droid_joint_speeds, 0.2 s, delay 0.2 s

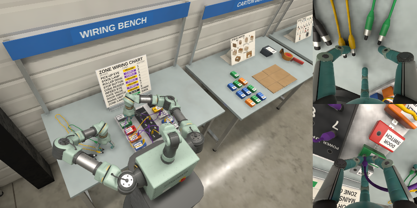R joints 78 17 -76 87 -145 121 116, 538 -52 80, 3 2 -100, 1 100 2, 8, tips 0 -12 146, 10 6 146, -11 6 146. L joints 99 37 -121 112 -114 76 36, 449 184 22, 0 0 -100, 96 -30 0, 75, tips 0 44 147, 40 -24 146, -39 -22 147. Torso joints 374. Base. Camera -242 334 1332, 49 -40 -77, -54 -84 9

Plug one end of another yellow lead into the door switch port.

[-0.03, 0.01, 0.00, -0.01, -0.01, -0.03, 0.00, 1.00, 0.000, -0.001, 0.005, 0.000, 0.000, 0.000, 0.000, 0.000, 0.000, 0.10, 0.14, -0.15, 0.11, 0.02, -0.09, -0.03, 0.48, 0.000, 0.000, 0.000, 0.000, 0.000, 0.000, 0.000, 0.000, 0.000, -0.005, 0.000, 0.000, 0.00]
